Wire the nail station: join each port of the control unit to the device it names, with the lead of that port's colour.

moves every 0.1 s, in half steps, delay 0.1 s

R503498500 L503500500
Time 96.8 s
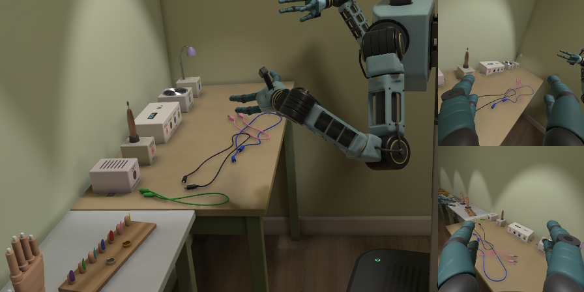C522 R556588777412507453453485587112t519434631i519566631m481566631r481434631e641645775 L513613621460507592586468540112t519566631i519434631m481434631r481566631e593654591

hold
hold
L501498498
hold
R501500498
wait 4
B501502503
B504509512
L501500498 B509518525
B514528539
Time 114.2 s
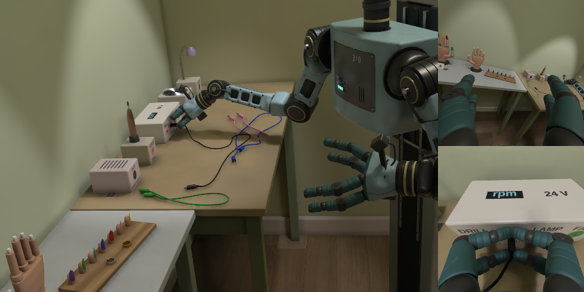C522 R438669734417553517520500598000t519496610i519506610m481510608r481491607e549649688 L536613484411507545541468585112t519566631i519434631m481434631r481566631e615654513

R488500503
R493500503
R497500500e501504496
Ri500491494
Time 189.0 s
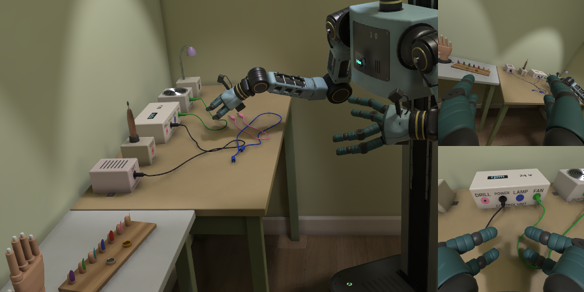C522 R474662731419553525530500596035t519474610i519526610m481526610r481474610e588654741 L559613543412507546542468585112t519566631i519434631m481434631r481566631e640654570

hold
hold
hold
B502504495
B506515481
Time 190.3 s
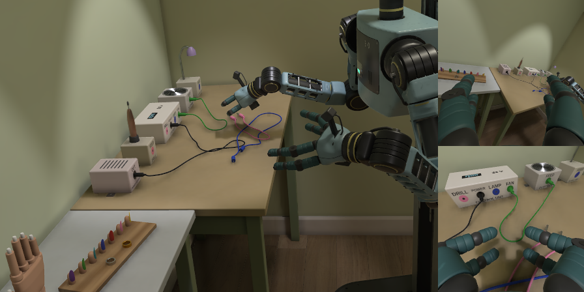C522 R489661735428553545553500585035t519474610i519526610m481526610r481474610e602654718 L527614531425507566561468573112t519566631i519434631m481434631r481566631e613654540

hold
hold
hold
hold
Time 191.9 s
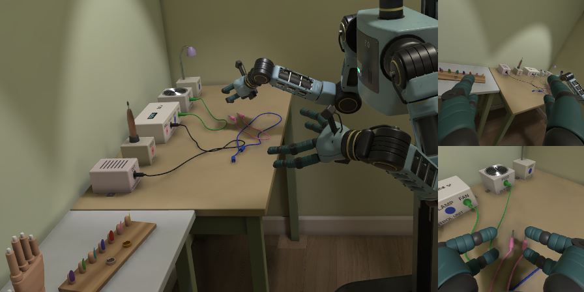C522 R496657755453556568582500557035t519474610i519526610m481526610r481474610e593655716 L528613532425507566561468573112t519566631i519434631m481434631r481566631e613654540

R519528546506530502500
R516526533506522502500
R509518519503514502500
R506508509
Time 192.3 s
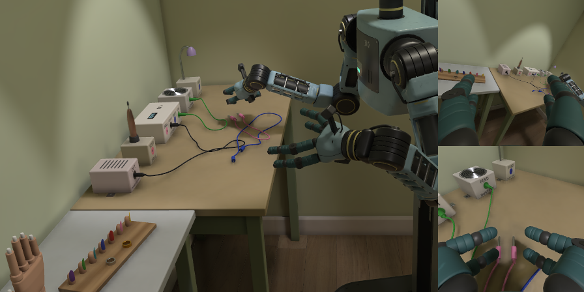C522 R499661763464553577591500542035t519474610i519526610m481526610r481474610e591656714 L528613532425507566561468573112t519566631i519434631m481434631r481566631e613654540

hold
hold
hold
R506524502t500504499i500491499m500496499r500504499
R509550504e518502498
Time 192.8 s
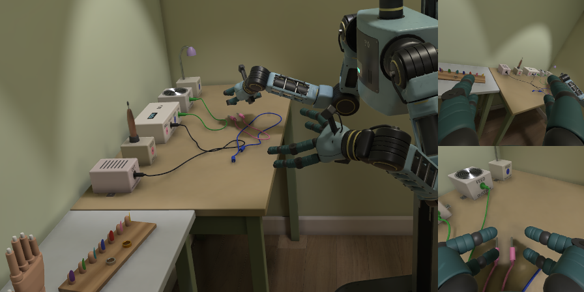C522 R499662764466553578592500540035t519475610i519526610m481526610r481474610e591656713 L528613532425507566561468573112t519566631i519434631m481434631r481566631e613654540

R509568504t500504499
R508570503t500505500m500495500r500505500
R506558502500500500500t500505500m500495500r500505500
R504542501t500501500i500499499m500499500r500501500
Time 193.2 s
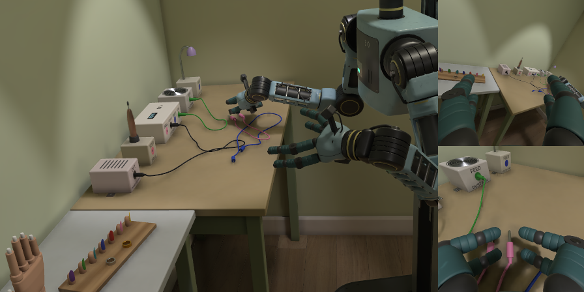C522 R501672764466553578592500540021t519480609i519518609m481521609r481479609e594656712 L528613532425507566561468573112t519566631i519434631m481434631r481566631e613654540

R503526500t500502499i500496498m500497498r500503498
Rt500501500i500499500m500499500r500501500
Rt500502499i500498499m500497499r500503499
R502502501t500503499i500496498m500495498r500505498
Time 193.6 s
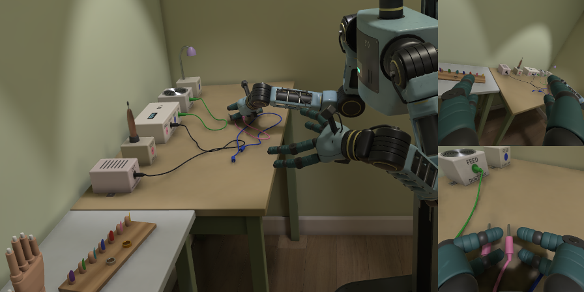C522 R501677764466553578592500540016t519483609i519515609m481518608r481482608e595657711 L528613532425507566561468573112t519566631i519434631m481434631r481566631e613654540

Rt500500501i500501501m500499501r500501501
Ri500502501
Rt500499501
Rr500498502
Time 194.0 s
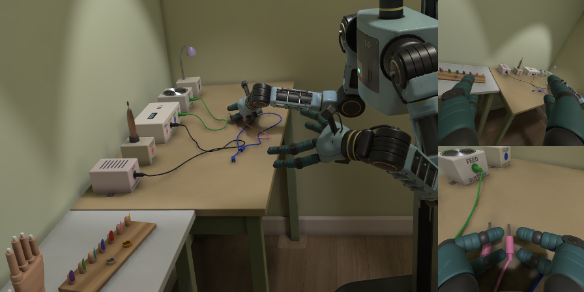C522 R501677764466553578592500540016t519483609i519515609m481516609r481484608e595657711 L528613532425507566561468573112t519566631i519434631m481434631r481566631e613654540

Rm500501501
hold
R503498500m500501501
R501498498
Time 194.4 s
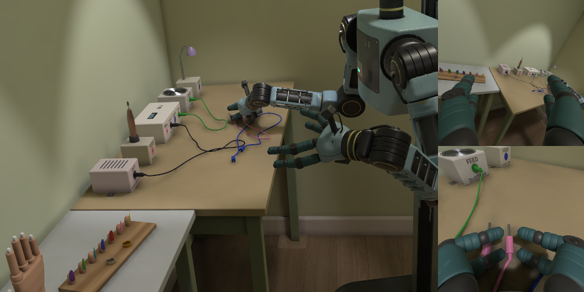C522 R501677764466553578592500540017t519483609i519516609m481516609r481484609e595657711 L528613532425507566561468573112t519566631i519434631m481434631r481566631e613654540

R501498496m500501500
R501500496
Rr500499500
hold
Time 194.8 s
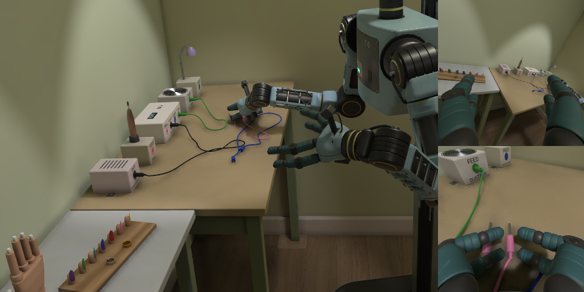C522 R501677763466553578592500540017t519483609i519516609m481517609r481483610e595657711 L528613532425507566561468573112t519566631i519434631m481434631r481566631e613654540

hold
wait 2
R502502501r500500499
hold
hold
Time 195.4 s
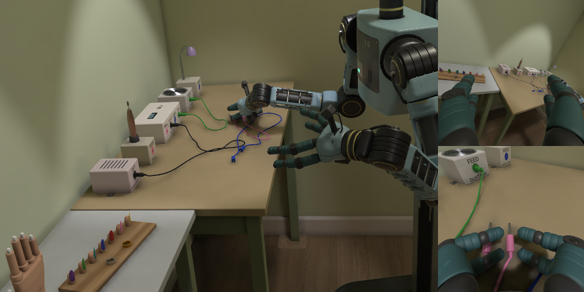C522 R501677763466553578592500540017t519483609i519516609m481517609r481483609e595657711 L528613532425507566561468573112t519566631i519434631m481434631r481566631e613654540

hold
Rt500505500i500495500m500495500r500505500
hold
Rt500505500i500495500m500495500
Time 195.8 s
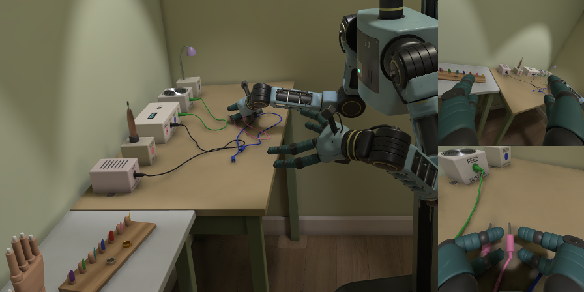C522 R501677763466553578592500540015t519484609i519516609m481517609r481483609e595657711 L528613532425507566561468573112t519566631i519434631m481434631r481566631e613654540

Rt500505500i500495500m500495500r500505500
Rt500505500i500495500m500495500r500505500
Rt500505500i500495500m500495500
Rt500505500i500495500m500495500r500505500
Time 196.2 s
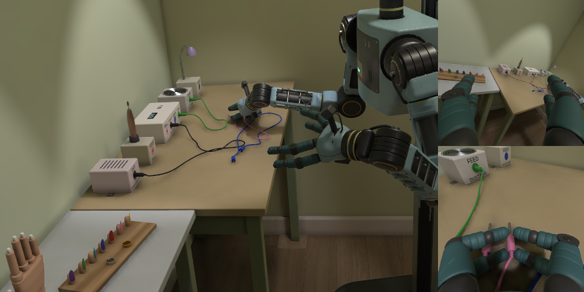C522 R501677763466553578592500540002t519491609i519509609m481511609r481489609e595657711 L528613532425507566561468573112t519566631i519434631m481434631r481566631e613654540

Rt500505500i500495500m500501500r500499500
Rt500505500i500495500r500499500
Rt500506499i500494499m500501499
Rt500503498i500495498m500499499r500501499
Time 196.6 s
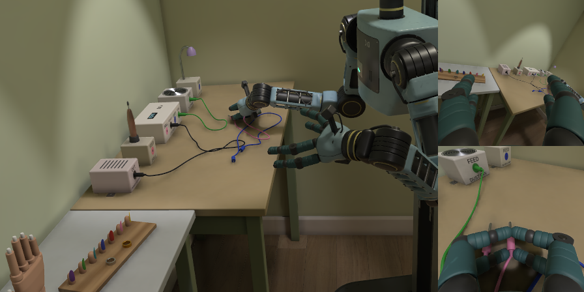C522 R501677763466553578592500540000t519495611i519507611m481510609r481490609e595657711 L528613532425507566561468573112t519566631i519434631m481434631r481566631e613654540

Rt500503496i500495495m500496498r500504498
Rt500505495i500492493m500493497r500506497
Rt500506495i500491493m500492496r500508496
R502500501r500507496
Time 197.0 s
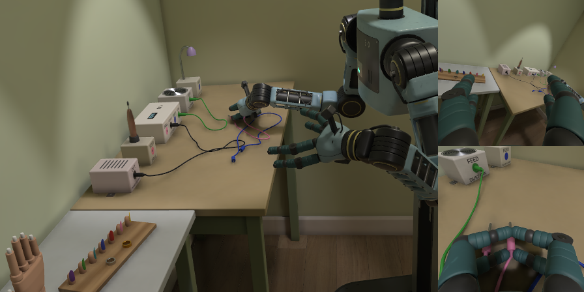C522 R501677763466553578592500540000t519495610i519506611m481510609r481490609e595657711 L528613532425507566561468573112t519566631i519434631m481434631r481566631e613654540

R502494501
R502486501
R502472501e497496510
R502460501
R502450501
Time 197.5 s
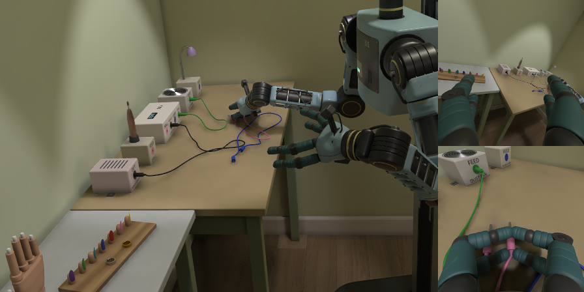C522 R501675763466553578592500540000t519496610i519506610m481510610r481490609e595657711 L528613532425507566561468573112t519566631i519434631m481434631r481566631e613654540

R502452501
R500466500
hold
hold
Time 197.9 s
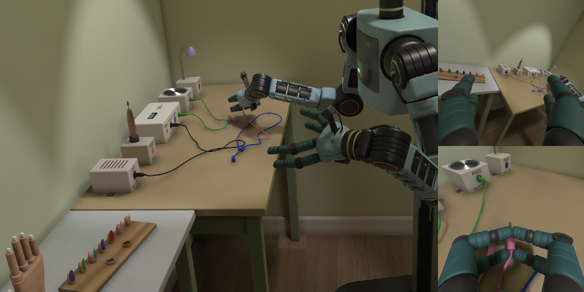C522 R501668763466553578592500540000t519496610i519506610m481510610r481490609e593656712 L528613532425507566561468573112t519566631i519434631m481434631r481566631e613654540

hold
hold
R488486489498490499500
R473472476497478498500
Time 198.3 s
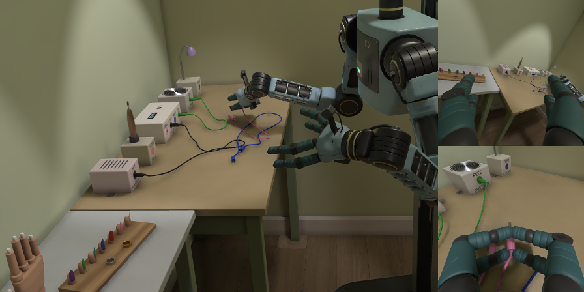C522 R501667763466553578592500540000t519496610i519506610m481510610r481490609e593656712 L528613532425507566561468573112t519566631i519434631m481434631r481566631e613654540

R454462457497464498500e490492520
R442460444497458498500e486490522
R432466434497454498500e480490520
R426474425497452500500e474490516
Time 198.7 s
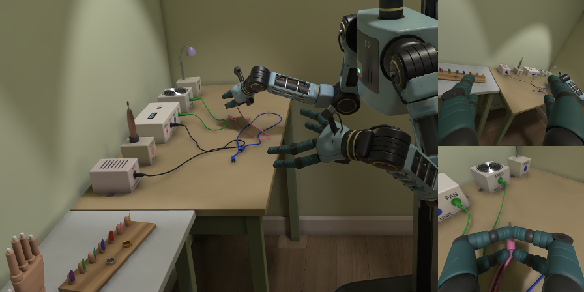C522 R493662756453555569582499557000t519496610i519506610m481509610r481490609e592655715 L528613532425507566561468573112t519566631i519434631m481434631r481566631e613654540

R421484419497450500500
R417492413499450502500
R412500413500450503500
R411508412500450503500
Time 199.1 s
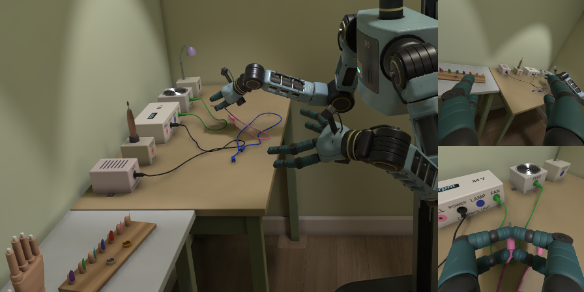C522 R479659742436556553564500577000t519496610i519506610m481509610r481490609e587654717 L528613532425507566561468573112t519566631i519434631m481434631r481566631e613654540

R408518412500450503500e458486504
R407526414500450503500e455484505
R411534422499452504500e455482505
R417540433499456504500e456484503
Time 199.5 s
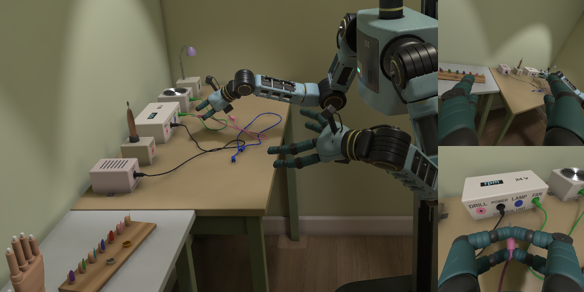C522 R463662727423554534540499591000t519496610i519506610m481509610r481490609e579652717 L528613532425507566560468573112t519566631i519434631m481434631r481566631e613654540

R432538451499464504500
R448534470500472503500
R467522484499482502500
R483512496
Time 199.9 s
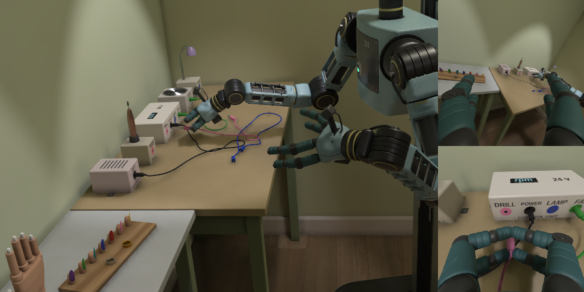C522 R451668719417553519522499598000t519496610i519506610m481509610r481490609e573650717 L528613532425507566560468573112t519566631i519434631m481434631r481566631e613654540

R494504498
R500500500500498500500
hold
hold
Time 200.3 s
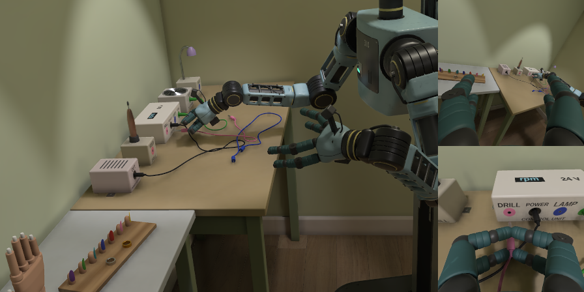C522 R450669719417553516519500598000t519496610i519506610m481509610r481490609e571649717 L528613532425507566561468573112t519566631i519434631m481434631r481566631e613654540

hold
R492498501
R483498503
R475498504
R472496505
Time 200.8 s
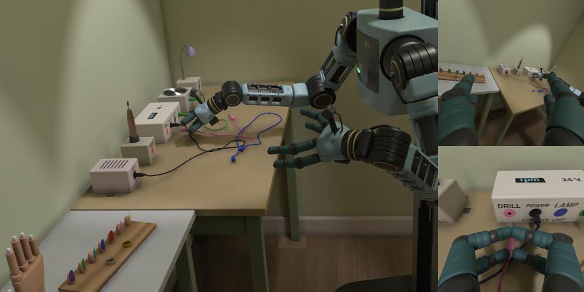C522 R448669719417553516519500598000t519496610i519506610m481509610r481490609e570648717 L528613532425507566561468573112t519566631i519434631m481434631r481566631e613654540

R475498504
R478498504
R482498502
R480500500
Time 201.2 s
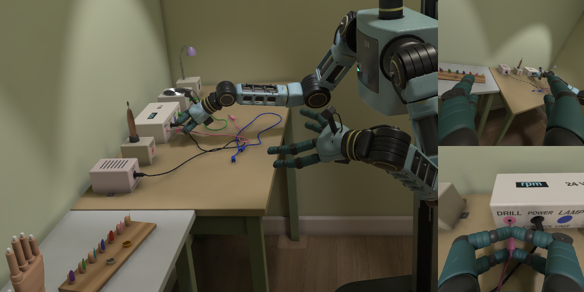C522 R444669720417553516519500598000t519496610i519506610m481509610r481490609e566647715 L528613532425507566561468573112t519566631i519434631m481434631r481566631e613654540

R480498500
R480500503
R479498505
R477498505
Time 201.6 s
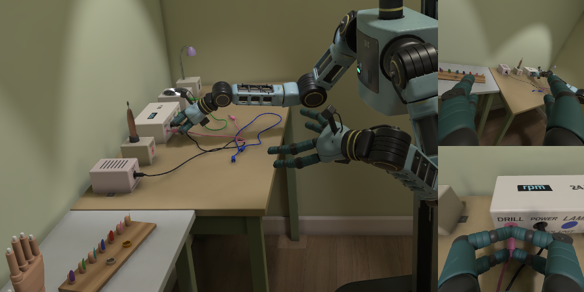C522 R440669720417553516519500598000t519496610i519506610m481509610r481490609e562645714 L528613532425507566561468573112t519566631i519434631m481434631r481566631e613654540

hold
hold
hold
hold
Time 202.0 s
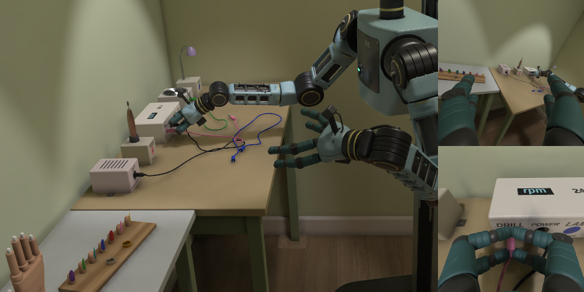C522 R438669720417553516519500598000t519496610i519506610m481510609r481490609e560644713 L528613532425507566561468573112t519566631i519434631m481434631r481566631e613654540

hold
R492500501
R485500504
R479500505
R479500505
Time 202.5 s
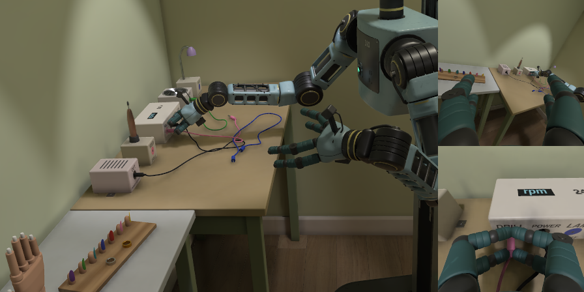C522 R437669720417553516519500598000t519496610i519506610m481510609r481490609e559644713 L528613532425507566561468573112t519566631i519434631m481434631r481566631e613654540

R479500505
R475502504
R474502506
hold
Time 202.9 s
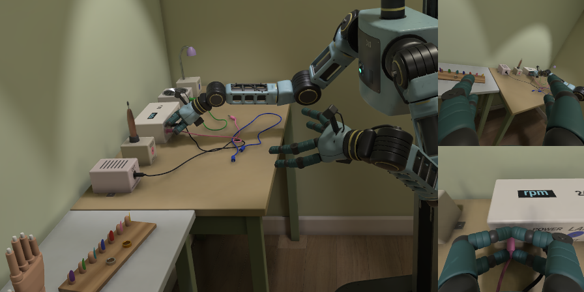C522 R436669721417554516519500598000t519496610i519506610m481510608r481490608e557642712 L529613532425507566561468573112t519566631i519434631m481434631r481566631e613654540

R481500506t500506496
R488500503
R493498503
R499498502
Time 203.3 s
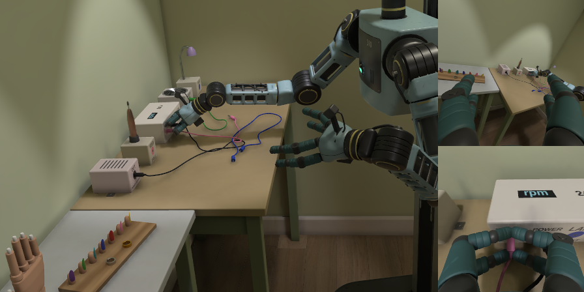C522 R436669721417553516519500598000t519496610i519506610m481510608r481490607e557643712 L529613532425507566561468573112t519566631i519434631m481434631r481566631e613654540

hold
hold
Ri500491494
hold
hold
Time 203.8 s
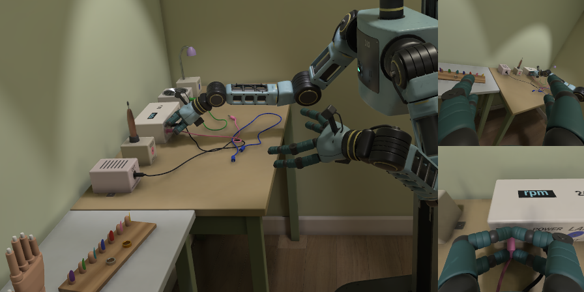C522 R436669720417553516519500598000t519496610i519506610m481510608r481490608e558643712 L528613532425507566561468573112t519566631i519434631m481434631r481566631e612654540

R500500500t500503497i500494495m500495497r500505497e501496506
R504498501t500493499i500504498m500503500r500497500
R510494500t500485500i500515500m500512501r500487502
R517488497t500482500i500519500m500516502r500484502
R531476495t500485501
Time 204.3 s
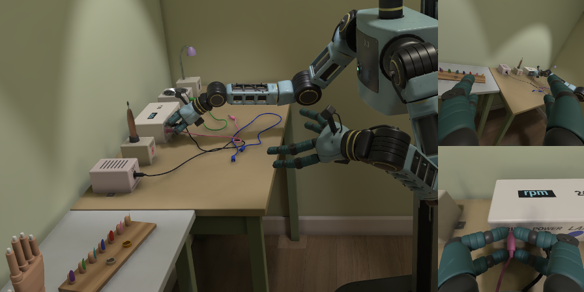C522 R436669720417553516519500598011t519486610i519514610m481515609r481484609e558643713 L528613532425507566560468573112t519566631i519434631m481434631r481566631e613654540

R539466494
R543458494m500503500
R542458493
R533468494
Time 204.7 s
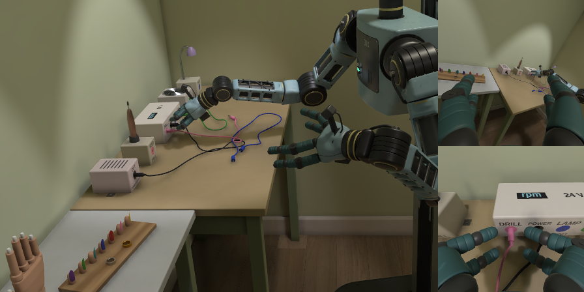C522 R442664719417553516519500598034t519475610i519525610m481525610r481475610e563645716 L528613532425507566561468573112t519566631i519434631m481434631r481566631e613654540

R522478496
hold
hold
hold
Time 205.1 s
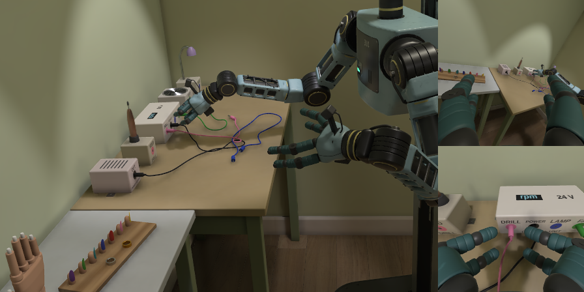C522 R446660719417553516519500598034t519475610i519525610m481526610r481474610e566646717 L528613532425507566561468573112t519566631i519434631m481434631r481566631e613654540

R517488517500512500500
R537478534500522497500
R556470552500534497500e523510506
R566468562498542496500e524510507
R572472568498548496500
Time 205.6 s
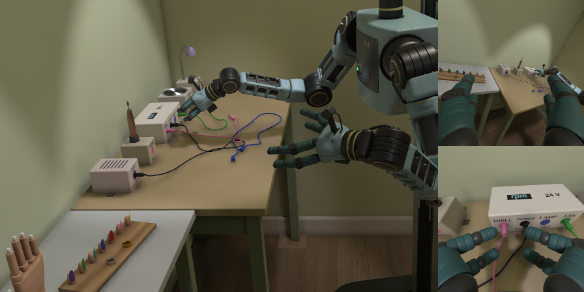C522 R450658723419554524528500596034t519475610i519525610m481526610r481474610e569647718 L528613532425507566561468573112t519566631i519434631m481434631r481566631e613654540

R575478571498550496500
R575484571500550497500
R576490572500548497500
R576498572501550498500
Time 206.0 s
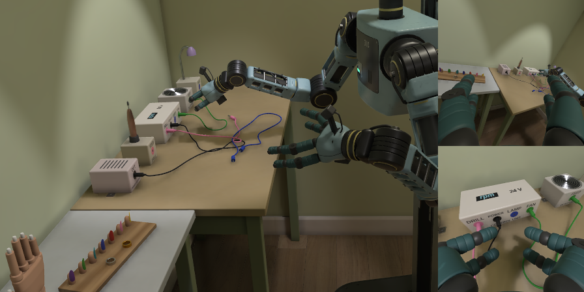C522 R462654735429556543552500585034t519475610i519525610m481526610r481474610e573649718 L528613532425507566561468573112t519566631i519434631m481434631r481566631e613654540

R578504570500550500500e524510497
R579514569502550501500e527510497
R579520569502550501500e527510497
R577530565504546501500e526512494
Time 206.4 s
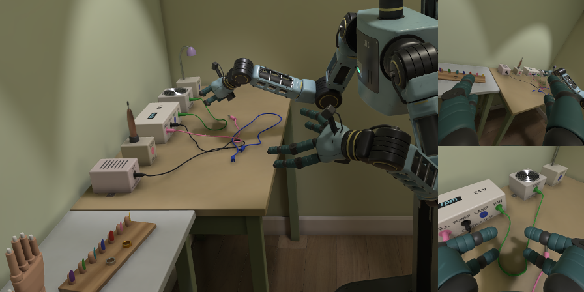C522 R475654747444556561573501568034t519475610i519525610m481526610r481474610e577651717 L528613532425507566561468573112t519566631i519434631m481434631r481566631e613654540

R570534560504544501500e525512493
R558534549506536502500
R546530538506528502500
R528522523503518502500
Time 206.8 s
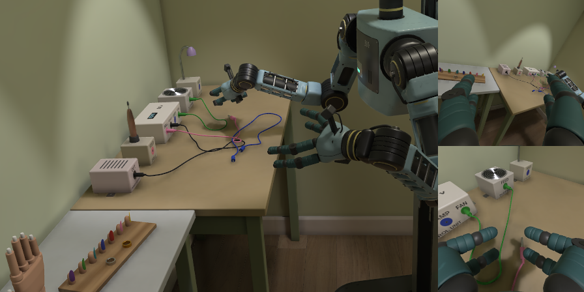C522 R487659757460554574588500548034t519475610i519525610m481526610r481474610e582653717 L528613532425507566561468573112t519566631i519434631m481434631r481566631e613654540

hold
R505502503500504500500
hold
hold
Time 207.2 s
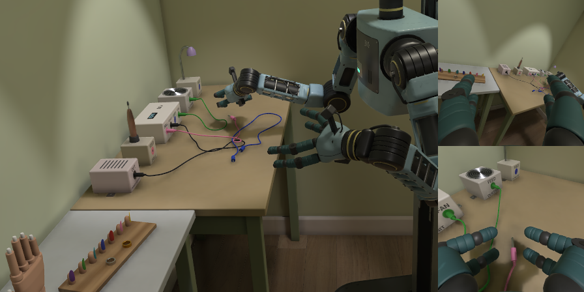C522 R491662760465553577591500541034t519475610i519525610m481526610r481474610e583654716 L528613532425507566561468573112t519566631i519434631m481434631r481566631e613654540

R507524500500496500500t500504499i500496499m500495499r500505499
R512550501500494500500t500509499m500491499r500509499
R514568500500494500500t500508499i500496499m500497499
R513570499500494500500i500495500m500495499e530504497
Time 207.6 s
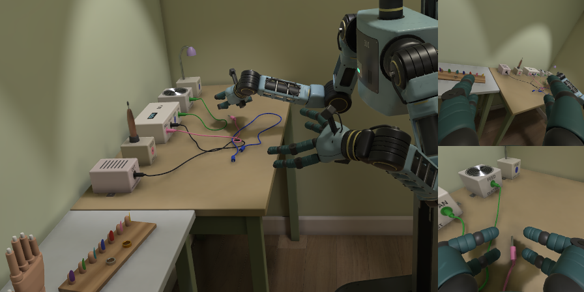C522 R491665760464553577591500542029t519478610i519523609m481522610r481478610e585654715 L528613532425507566561468573112t519566631i519434631m481434631r481566631e613654540

R508558499i500495500e520502500
R506544499i500499500m500499500
R503526500t500502498i500498498m500497498r500504498
Rt500501500i500498500m500499500r500501500
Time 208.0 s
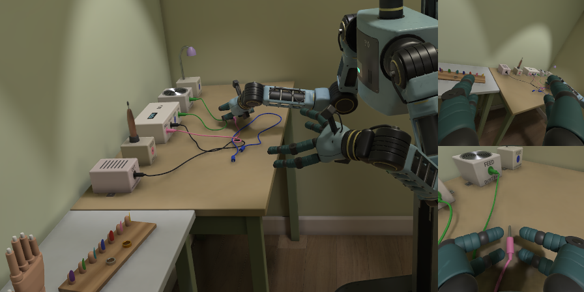C522 R492675760462553576590500545019t519483609i519519609m481518609r481483609e589655715 L528613532425507566561468573112t519566631i519434631m481434631r481566631e613654540

R502504501t500500501r500499500
Rt500499501r500498501
R502500501
hold
Rm500500501
